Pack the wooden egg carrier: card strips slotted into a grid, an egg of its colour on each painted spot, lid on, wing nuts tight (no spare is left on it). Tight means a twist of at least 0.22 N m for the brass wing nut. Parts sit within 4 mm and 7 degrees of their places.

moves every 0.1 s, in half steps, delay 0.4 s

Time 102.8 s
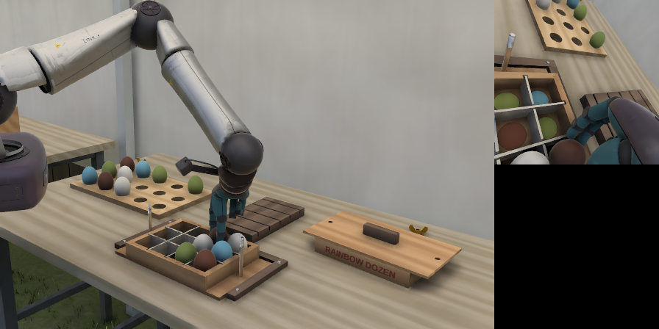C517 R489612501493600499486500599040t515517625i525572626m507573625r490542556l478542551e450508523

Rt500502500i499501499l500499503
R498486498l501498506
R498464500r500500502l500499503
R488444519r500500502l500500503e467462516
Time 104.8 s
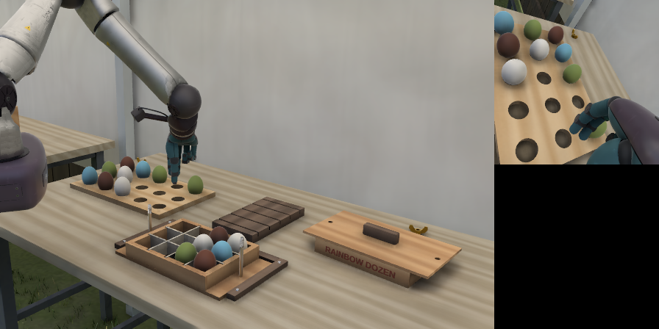C517 R455601563496600499485501599051t515514625i524579625m507580625r490541566l479539559e403489543

R423502637e438522516
R422504635e444528517
R424504632502500498500e451534519
R434510616e461538519
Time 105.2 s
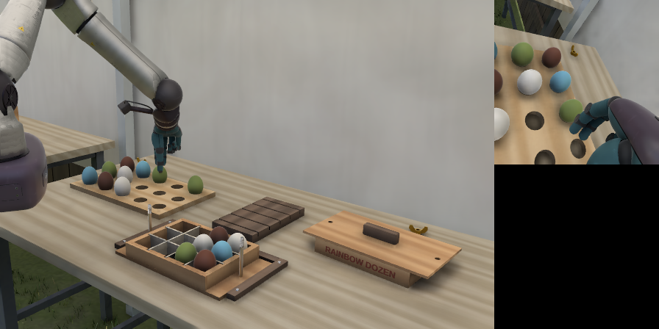C517 R443601587498600499485501599051t515514625i524579625m507580625r490541566l479539559e390490545

R448518588e473538518
R469520552e485532516
R485512524
hold
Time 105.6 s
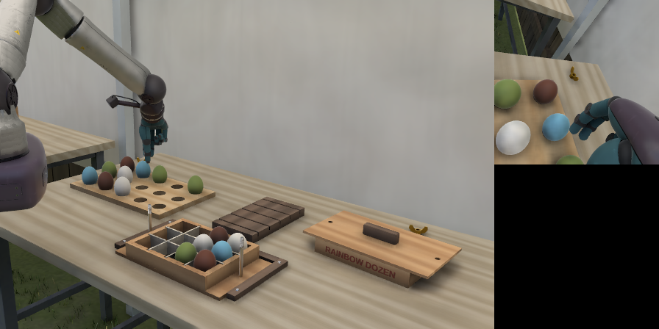C517 R430602610499600499485501599051t515514625i524579625m507580625r490541566l479539559e380494548

R498500500502500500500
hold
hold
hold
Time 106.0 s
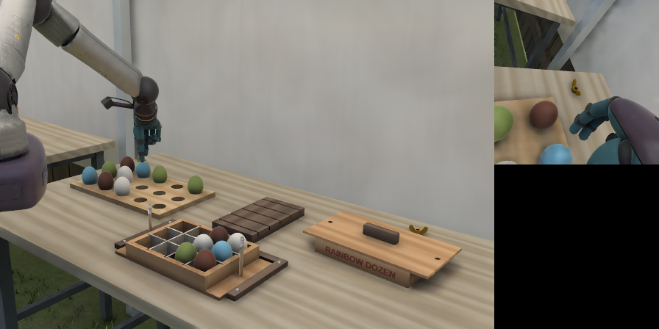C517 R425605619499600499485501599051t515514625i524579625m507580625r490541566l479539559e377499551

hold
hold
R499496496
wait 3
R500514498
R500532498
R499544496
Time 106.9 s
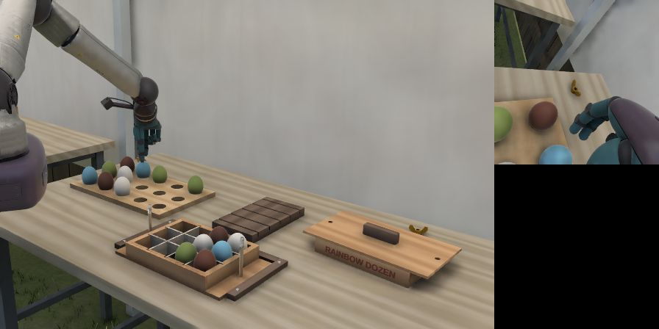C517 R425605619500600499485500599051t515514625i524579625m507580625r490541566l479539559e377499551

R499544496t500506500i500495500m500495500
R501530496502500498500
Ri500495500m500495500
R500506498t500505500i500495500m500495500
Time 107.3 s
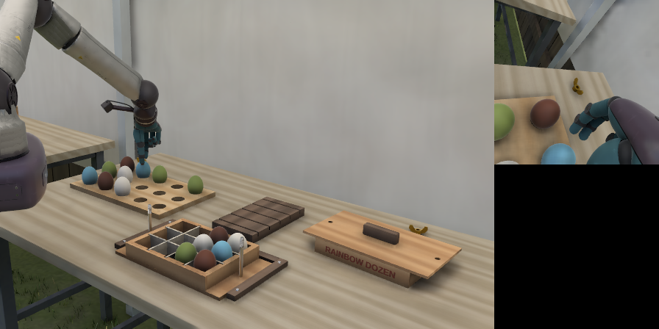C517 R425607619500600499485501599051t515514625i524579625m507580625r490541566l479539559e377500551

Rt500499500i500495500m500495500
Ri500501500m500498500
Rt500505499i500499500m500499499
Rt501511498i500498499m500498499r500500498l500500498
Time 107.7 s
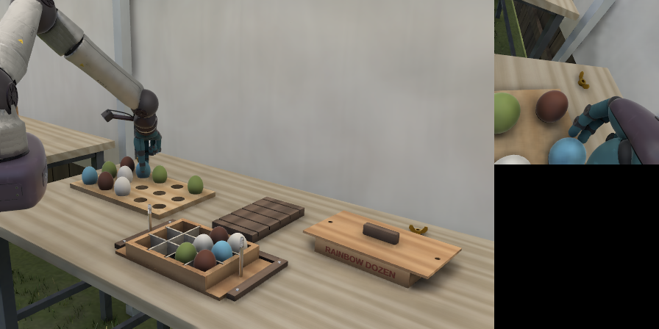C517 R425614619500600500485500599041t515519625i524574625m507575625r490541566l479539559e379504553

Rt501514498i499494499m500496499r500500497
R498496498t501512498m500495499l500500497
Rm500494498r500500497
R498486498r500500497l501501498
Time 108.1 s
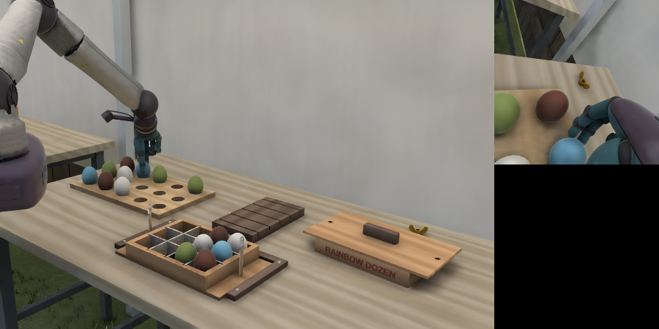C517 R425614619500600500485500599041t515518625i524574625m507573625r490541566l479539559e379504553

R499472496l501501498
R504452481r499500497l500501498e491472486
R512432454500500502500e492452475
R523428421r500501497l500500498e498436466
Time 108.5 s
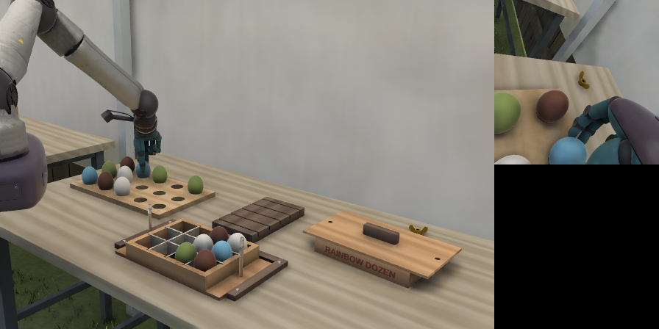C517 R425614619500600500485500599038t515520624i523573625m507573625r491541562l479539556e379504553

R534436390498500502500e510430461
R539454366498500502500r500501498l500501498e520436461
R542468353e527446465
R543478349498500502500e534454468
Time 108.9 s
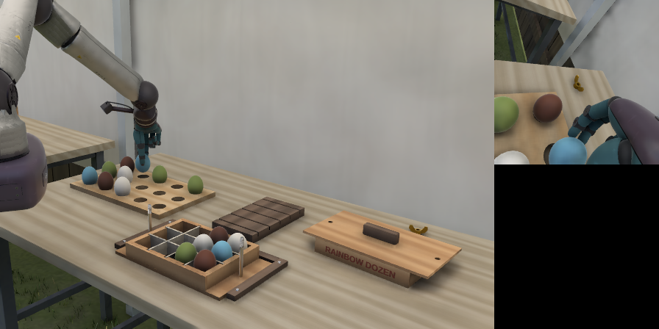C517 R426606615500600500485500599038t515520624i523573625m507573625r490541559l479541554e378499551

R543482349r500501499l500501499e538462471
R543482349498500502500e543468474
R543482349e548472475
R543482347498500502500e554476475
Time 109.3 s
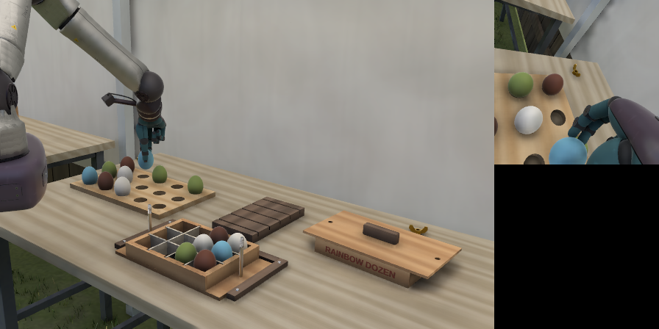C517 R433598593499600500485500599038t515520624i523573625m507573625r490542557l478541552e380488544

R543484347498500502500e561482478
R545482348e566486477
R543482349498500502500e573492477
R543482349e577496476
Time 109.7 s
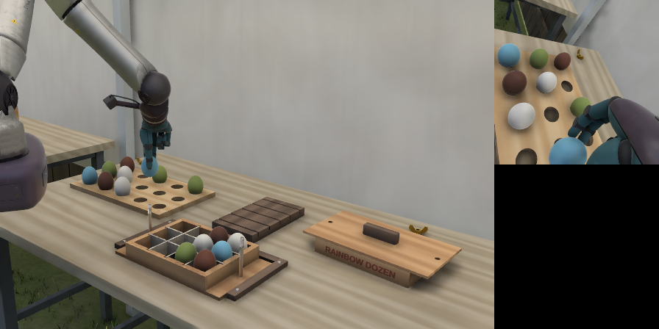C517 R440595568498600500485500599038t515520624i523573625m507573625r490542556l478542551e387481539

R543482349499500504500e585502476
R543484349e592508473
R545484348e598512469
R543492349e605520464
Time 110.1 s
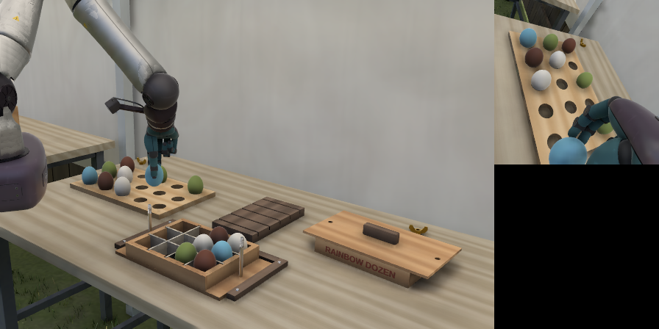C517 R447593546497600499485500599038t515520624i523573625m507573625r490542556l478542551e398478535

R543500349498500502500e612530460
R541522355e623548455
R538550370498500502500e627564455
R528568399e614572460
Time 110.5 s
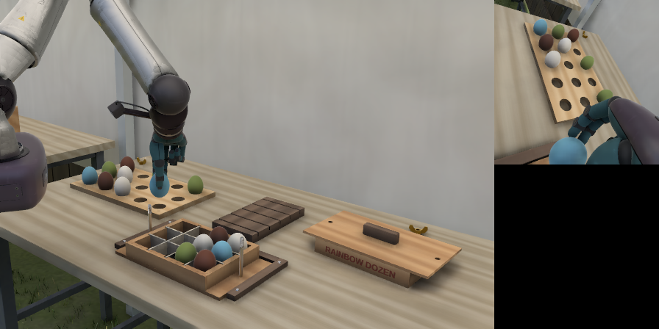C517 R456590517495600499486500599038t515520624i523573625m507573625r490542556l478542551e413479530

R516572437500500502500e586566472
R507556468
R501532487
hold
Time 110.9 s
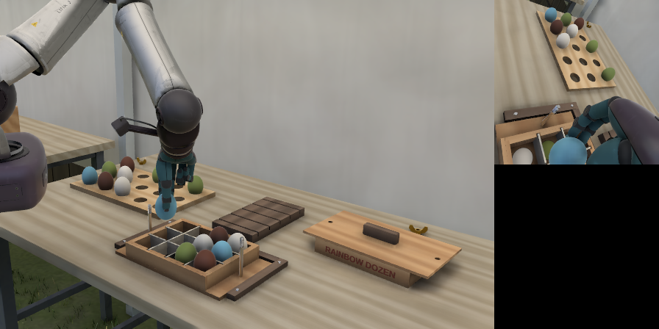C517 R463595494494600499486500599038t515520624i523573625m507573625r490542556l478542551e433486523

hold
hold
hold
hold
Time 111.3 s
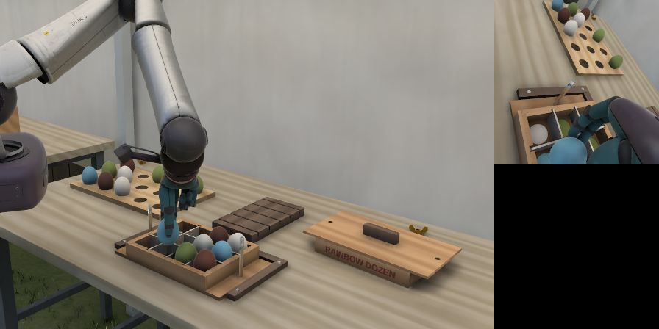C517 R464604488493600499486500599038t515520624i523573625m507573625r490542556l478542551e445495519

R498518500
R498536500498500500500
R500546498
R500542498e521534501
R500528498e515526501
R498516498t500509498i500496499m500496499e509518502
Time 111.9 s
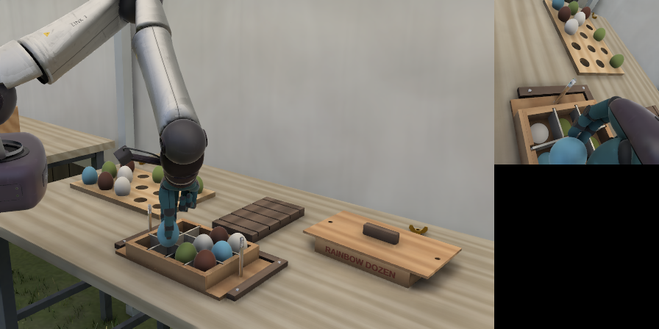C517 R464604488494600499486500599038t515520624i523573625m507573625r490542556l478542551e445495519

Rt500503500i500498500m500499500
R500500498t500499500i500501500m500501500
Rt500497500i500503500m500503500
Rt500497500i500503500
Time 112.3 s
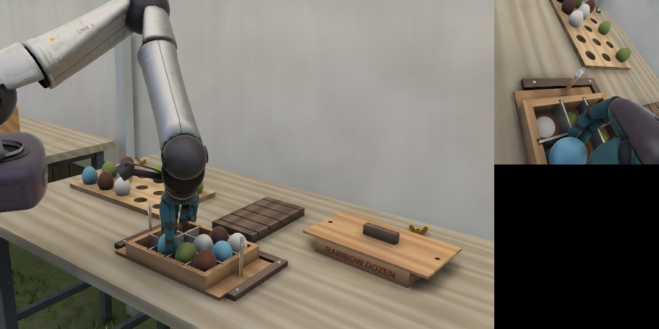C517 R464612488493600498486501599038t515520624i523573625m507573625r490542556l478542551e448500520

Rm500502500
Rr500498503l500500502
Rm500501500r500498506l501498505
Rr500498506l501496505
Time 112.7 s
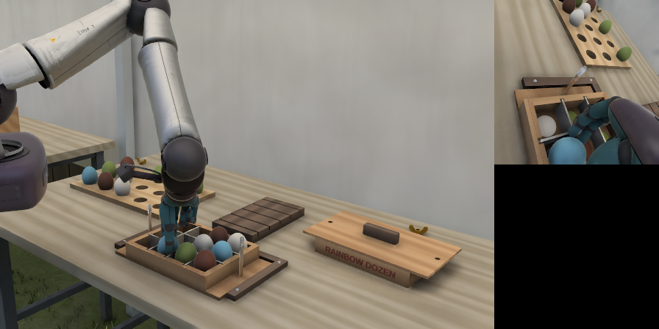C517 R464612488493600498486501599042t515518624i524575625m507575625r490542556l478542551e449501520

Rr500500503l501498505
Rr500500502l500500503
R498500500r500500502l500500503
hold
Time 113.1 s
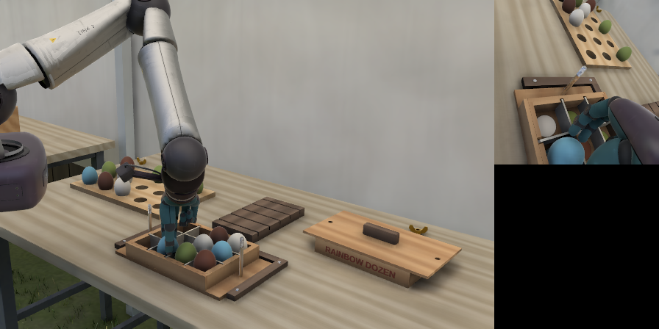C517 R464612488493600498486501599045t515516624i524577625m507577625r490540560l478541554e449501520

Rr500500502
R498498498r500500502
hold
hold
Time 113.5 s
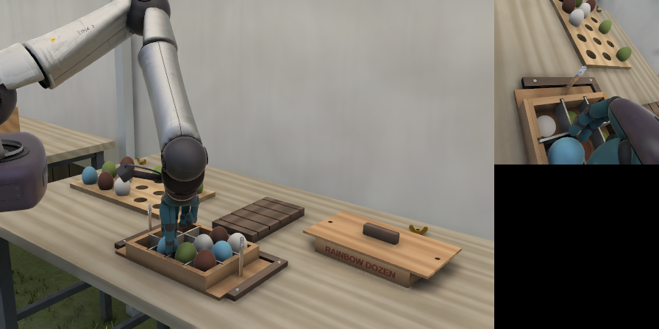C517 R464612488493600498486501599046t515516624i524577625m507577625r490540563l479539559e449501520

R498476498
R495452505
R485430532e442440517
R473422564502500498500e413428534
R459436600e390430548
R450456624t500497500i500503500m500503500e378438550
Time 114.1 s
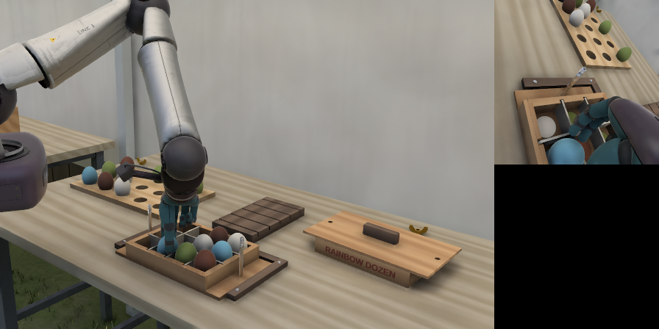C517 R464611488493600498486501599046t515516624i524577625m507577625r490540566l479539559e448500520

R443480638502500498500e378452548
R440490643t500498500e378460542
R436496642502500498500e381466535
R432498641502500498500e383470527
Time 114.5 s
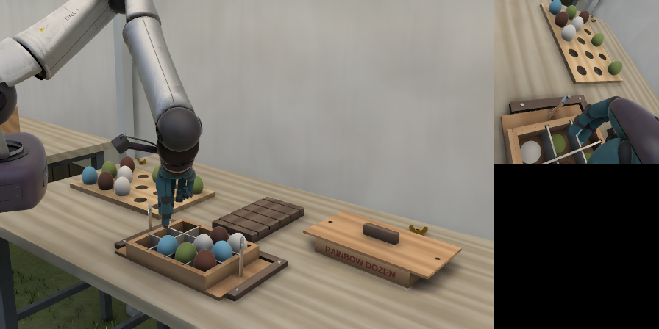C517 R461600497494600499486501599046t515516624i524577625m507577625r490540566l479539559e436489524

R429500639e387472518
R427500638501500496500e392476510
R426498636e397480505
R424498636e403484499
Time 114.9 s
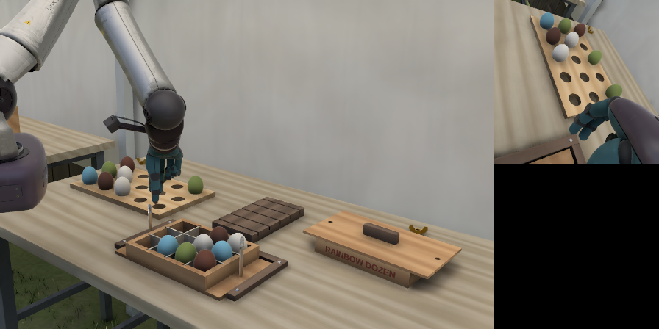C517 R451597521496600499486501599051t515514624i524579625m507580625r490540566l479539559e415482532

R420500633502500498500e409490498
R417502632e416496499
R418510627503500495500e426508507
R422522618e438520516
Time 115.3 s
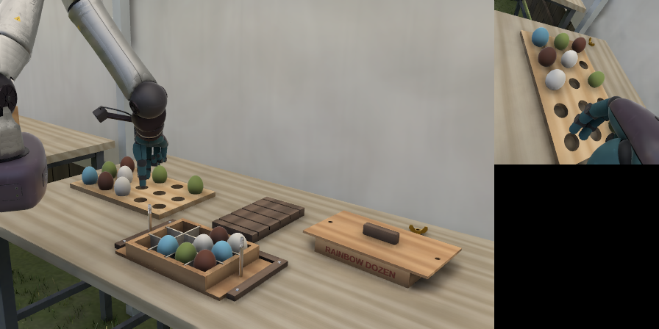C517 R439597545497600499486501599051t515514624i524579625m507580625r490540566l479539559e396477535

R440536588e457532526
R463544554
R483534522
R494518508
